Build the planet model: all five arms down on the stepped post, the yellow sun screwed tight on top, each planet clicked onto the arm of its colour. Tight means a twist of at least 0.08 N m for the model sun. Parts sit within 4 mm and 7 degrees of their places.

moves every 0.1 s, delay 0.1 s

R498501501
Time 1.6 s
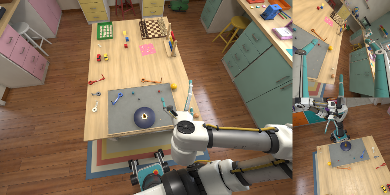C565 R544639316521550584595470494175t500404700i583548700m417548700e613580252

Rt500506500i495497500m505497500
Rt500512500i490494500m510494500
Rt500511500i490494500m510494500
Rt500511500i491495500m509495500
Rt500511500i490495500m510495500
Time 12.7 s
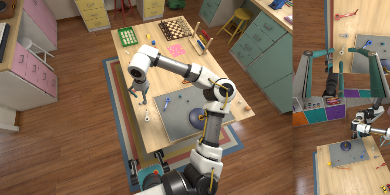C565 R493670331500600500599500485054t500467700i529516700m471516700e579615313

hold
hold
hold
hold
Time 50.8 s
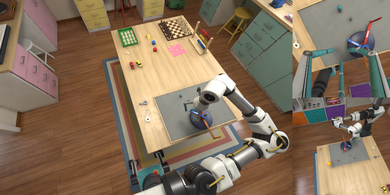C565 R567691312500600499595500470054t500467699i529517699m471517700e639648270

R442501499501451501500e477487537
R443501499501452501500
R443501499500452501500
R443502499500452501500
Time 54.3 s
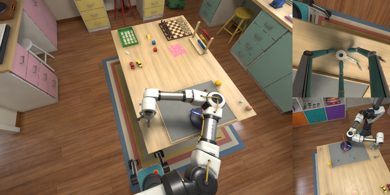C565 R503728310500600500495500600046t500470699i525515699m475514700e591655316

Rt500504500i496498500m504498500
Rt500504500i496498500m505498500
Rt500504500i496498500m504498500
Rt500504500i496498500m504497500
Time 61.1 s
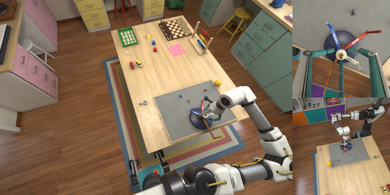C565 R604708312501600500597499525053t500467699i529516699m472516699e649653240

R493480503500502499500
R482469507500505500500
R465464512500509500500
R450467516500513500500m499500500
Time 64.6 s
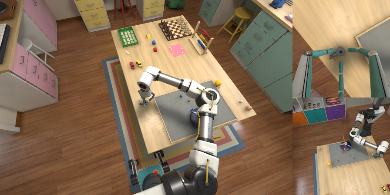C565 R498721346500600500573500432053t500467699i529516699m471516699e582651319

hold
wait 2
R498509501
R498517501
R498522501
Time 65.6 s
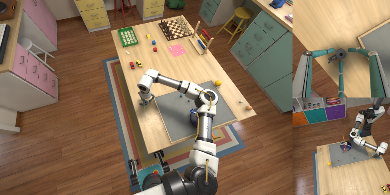C565 R498728346500600500573500432053t500467699i529516699m471516699e581654319

hold
hold
Rt500504500i496498500m504498500
hold
Rt500504500m504498500
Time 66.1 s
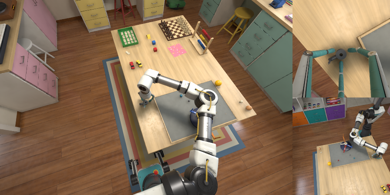C565 R498728346500600500573500432045t500471699i525515699m474514699e581654319

Rt500504500i496498500m504498500
Rm504498500
Rt500504500i497498500m504498500
Rt500503500i497498500m504498500
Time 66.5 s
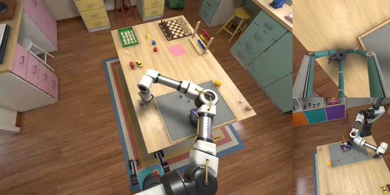C565 R498728346500600500573500432036t500476699i522513699m479512699e581654319

Rt500504500i497498500m504498500
R500494500t500501500i498499500m502499500
R501481500t500506498i492495497m508495497
R505464499t500511497i485491495m515491495
R512449496500498500500t500513496i483490494m517490494
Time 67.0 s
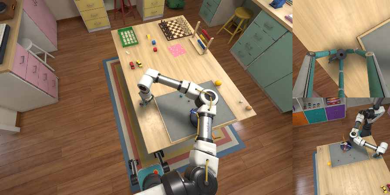C565 R499723346500600500573500432033t500477699i521512699m480511699e582652319

R522442493499497500500
R534443489499495500500
R545450486499494500500t500511497
R553458483500493500500e552483475
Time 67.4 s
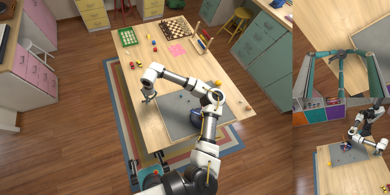C565 R509704343500600500576500436032t500478698i521512699m481511699e591644315

R559466481500493500500e556487470
R563474480499492499500
R565482479499492499500
R567488479499491499500
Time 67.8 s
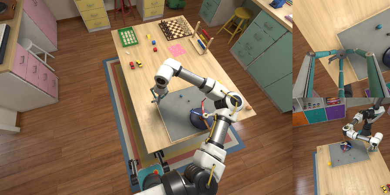C565 R526694337500600501581501441032t500478698i521512699m481511699e609641305

R568492478499491499500
R569496478499491499500
R569499478499492499500i484489494m516492494
R568500478499492499500
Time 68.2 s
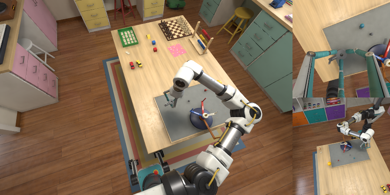C565 R551692329500600500587500451032t500478698i521512699m481511699e626644290

R568501478499491499500
R568502478499491499500
R569502478500491500500
R569502478500492500500
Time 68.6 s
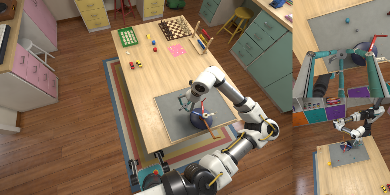C565 R571692323500600500591500459032t500478698i521512699m482511699e639648271

R568503478500492499500
R567504479499492499500e523513435
R559506481499492499500e517514442
R546508485499494499500
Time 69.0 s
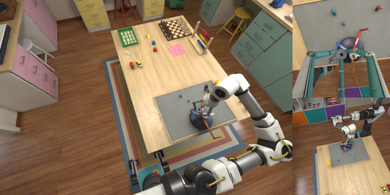C565 R596693315500600500595500468032t500478698i521512699m482511699e647652251

R529508490500496499500
R515505496
R506503499
hold
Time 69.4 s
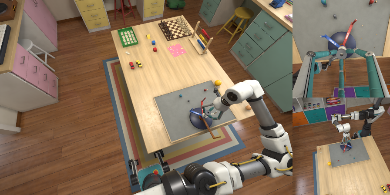C565 R604694313500600500596500472032t500478698i521512699m482511699e648654244

hold
hold
Ri482490494m514492495
hold
R498500501
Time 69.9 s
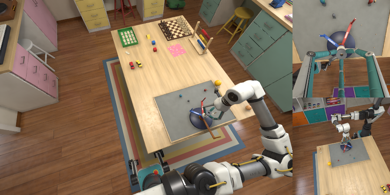C565 R604695312500600500596500472032t500478698i521512699m481511699e648654244

hold
hold
R498510500
R498519499501500500500
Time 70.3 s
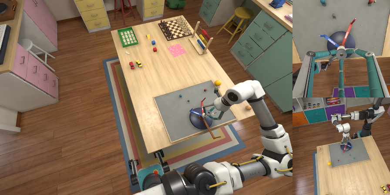C565 R604694313500600500596500472032t500478698i521512699m481511699e648654244

R498523498
R498521499
R498518500
R498515501
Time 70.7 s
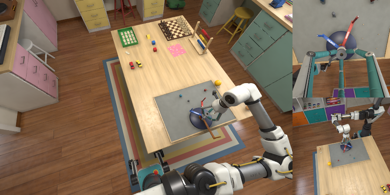C565 R604701312500600501596500472032t500478698i521512699m481511699e649654241

R499511500
hold
hold
R498502501
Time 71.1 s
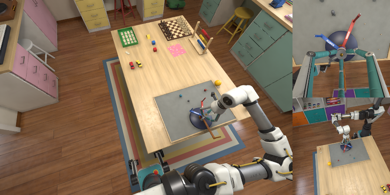C565 R604704312500600501596500472032t500478698i521512699m481511699e649654240

hold
hold
hold
Rt500505499i492494498m507496498
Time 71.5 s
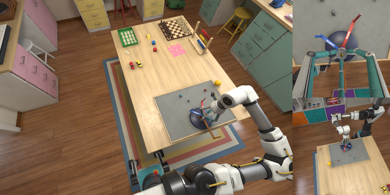C565 R604704312500600501596500472032t500478698i521512699m481511699e649654240

Rt500499500i500500501m501500500
Ri501500500m499500500
Rt500498500i501501500m499500500
Rt500498500i501501499m498501500
Rt500497500i502501500m498501500
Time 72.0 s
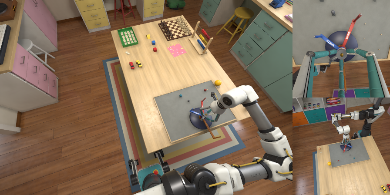C565 R603704312500600501596500472038t500475699i523514699m479513699e649654240

Rt500493500i506503500m493504500
Ri505503500
Rt500495501i503502500m495503500
hold
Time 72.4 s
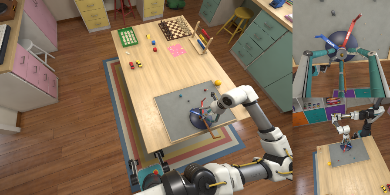C565 R603704312500600501596500472052t500467699i528517699m472517699e649654240

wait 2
R499493500
R499481500
R502467506e499501507
R507458516e497499518
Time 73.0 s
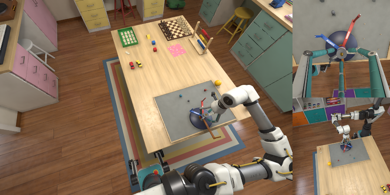C565 R604701312500600501596500472053t500467700i528517699m472517699e648654242

R515461529
R522474541
R525488544
R521497539
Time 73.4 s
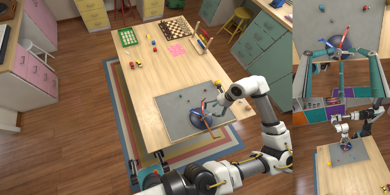C565 R609689322500600501596501472053t500467700i528517699m472517699e646652252

R515500527
R507500515501500499500
R503500507
hold
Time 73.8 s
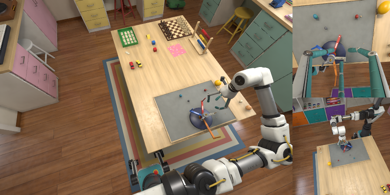C565 R614689330500600501596500472053t500467700i528517699m472517699e645651255

hold
hold
B500499500
B499496500
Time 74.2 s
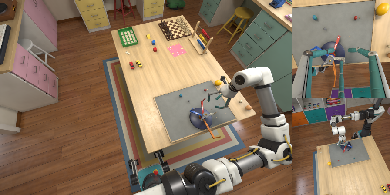C565 R615689330500600501596500472053t500467700i528517699m472517699e645651255

B497490500
R500502501 B494483500
B491476500
B489470500
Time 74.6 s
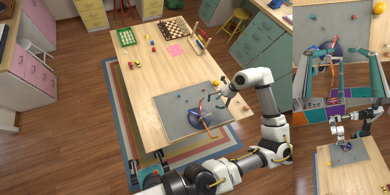C565 R616688331501600501596500472053t500467700i528517699m472517699e648651255

B487464500
B485458500
B483453500
B482449500
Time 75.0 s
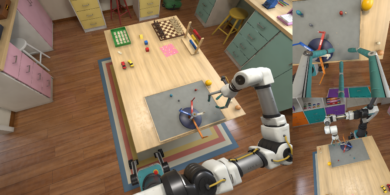C565 R616689331501600501596500472053t500467700i528517699m472517699e647651255

B481445500
B479442500
B478439501
B478437501
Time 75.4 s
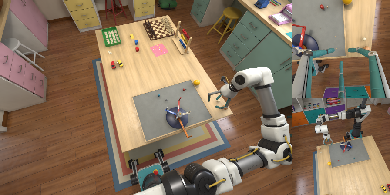C565 R616689331500600501596500472053t500467700i528517699m472517699e643651255

B477436500
B477436500
B477437500
B478438500
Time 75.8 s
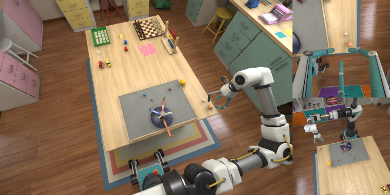C565 R615689330500600501596500472053t500467700i528517699m472517699e642651255

B479440500
B480443500
B481447500
B482451500
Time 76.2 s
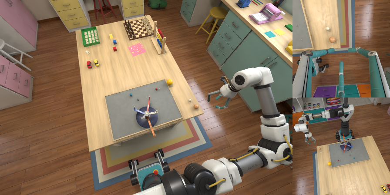C565 R614689330500600501596500472053t500467700i528517699m472517699e645651255

B484455500
B486460500
B488467500
B490473500
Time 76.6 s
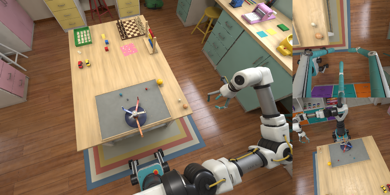C565 R613689330500600501596500472053t500467700i528517699m472517699e644651255

B493479500
B495486500
B497493500
hold
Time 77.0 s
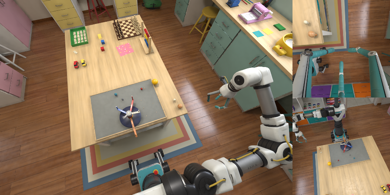C565 R613689330500600501596500472053t500467700i528517699m472517699e643651255

hold
hold
hold
hold
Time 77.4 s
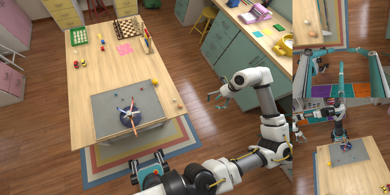C565 R614688330501600501596500472053t500467700i528517699m472517699e645651255

R490498508500499500500t500496500i503502500m497502500
R477495515500498500500t500492500i507504500m493504500
R462494525500496500500
R451495531500495500500
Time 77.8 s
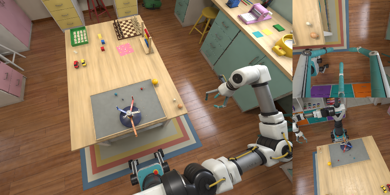C565 R608687334500600501596500474067t500460700i534520699m466520699e643650261

R445496536500494500500
R442498538500494500500
R441499538500494500500
R440500538500494500500
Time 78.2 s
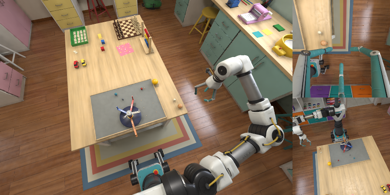C565 R588686347500600501598500481069t500459700i535521699m465521699e635646277

R440500538500494500500e468490543
R440500538500494500500
R441500538500494500500
R441501538500493500500
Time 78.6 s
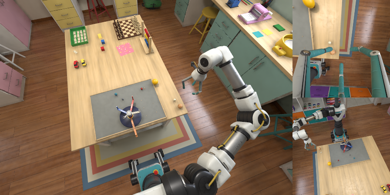C565 R570685359500600500599500488069t500459700i535521699m465521699e623643293

R441503538500493500500
R441505538500494500500
R441507538501494500500
R441510538501494500500
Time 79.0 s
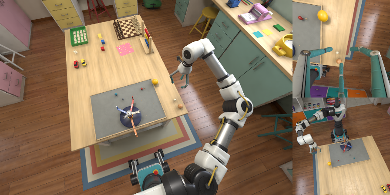C565 R551687372500600500600500495069t500459700i535521699m465521699e606641306

R441514537501494500500
R443519537501494500500
R445525535501494500500
R449533533500494500500
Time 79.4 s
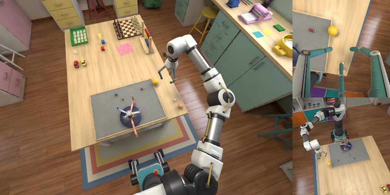C565 R533692383500600499600500502069t500459700i535521699m465521699e588641316

R456542528
R465548523501496500500
R477545515
R487536509
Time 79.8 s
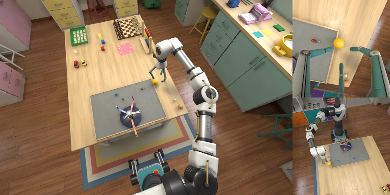C565 R523705390500600499600500506069t500459700i535521699m465521699e575646320

R494523504
hold
R498506501
hold
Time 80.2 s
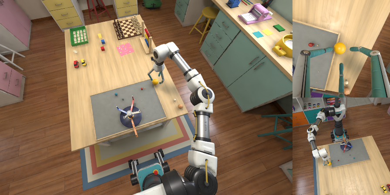C565 R522710391500600500600500506069t500459700i535521699m465521699e574649320

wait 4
R499502500
hold
hold
hold
R495509502
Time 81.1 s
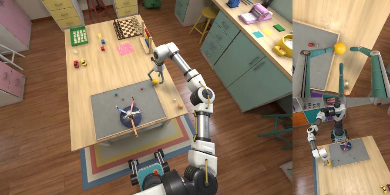C565 R522711391500600500600500506069t500459700i535521699m465521699e574649320

R491517504
R490523505
R493524504
R496523502
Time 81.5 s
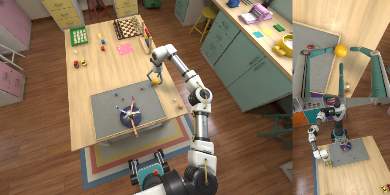C565 R520717392500600500600500506069t500459700i535521699m465521699e572651321

R498520501
R498515501
hold
hold
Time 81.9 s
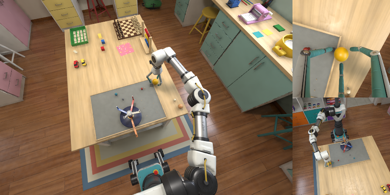C565 R519721392500600500600500506069t500459700i535521699m465521699e571654321

hold
hold
Rt500505500i496497500m504497500
hold
Rt500505500i496497500
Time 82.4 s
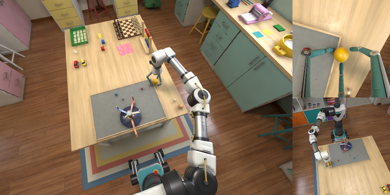C565 R519722392500600500600500506060t500464700i532518699m468518699e572654321

Rt500505500i496498500m504498500
Rt500505500i496498500
Rt500505500i496498500m504498500
Rt500505500i496498500m504498500
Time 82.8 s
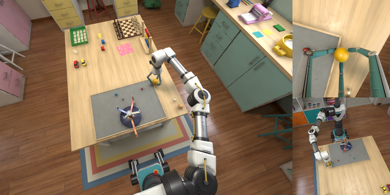C565 R519721392500600500600500506051t500469700i528516699m472516699e572654321

Rt500500499i501500500m504498500
R499499500t500503499i497498499m502498499
R499495500t500507498i491494498m507495498
R499486500t500512498i485492496m512493497
R498476500500499500500i485491497m513492497
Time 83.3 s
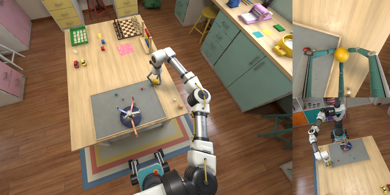C565 R519720392500600500600500506048t500470699i527516699m473516699e572653321

R496463497500497500500
R493452491499493500500m514492497
R488445483500486500500i487491496
R483445474500480500500
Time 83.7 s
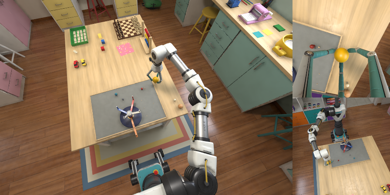C565 R518708390500600500599500511048t500471699i527516700m473515699e572646321

R478450466500473500500e509475496
R473458458499467500500
R468467452499462500500
R466476448499459499500
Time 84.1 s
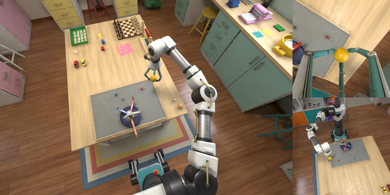C565 R511692379500600501591500541048t500471699i527516699m474515699e574640320

R464483446499457499500e504488497
R464489444499456500500e504487497
R463494443499455500500e500489498
R464498442499455500500
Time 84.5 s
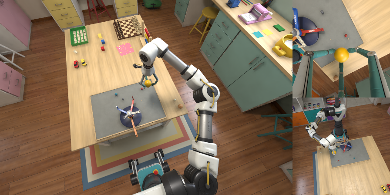C565 R500685361500600501561499579048t500470699i527516699m474515699e574635319

R463501443499455500500
R463501443499455500500e490494501
R463502443499455500500e487489500
R463503443499455500500e482491501
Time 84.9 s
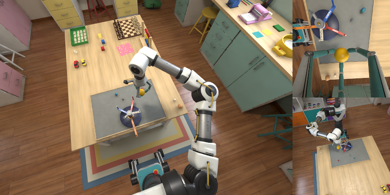C565 R488685342500600501514499599048t500470699i527516699m474515699e569634320

R464504444499456500500e478496502
R465506445499457500500e477498502
R469507452499463500500e477501502
R476508462499471500500e482503502
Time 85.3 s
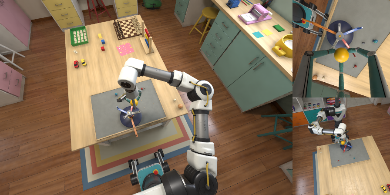C565 R476686324500600501465499594048t500470699i527516699m474515699e561632321

R484508475499481500500e488502501
R491506488499489500500e495502501
hold
R498502499
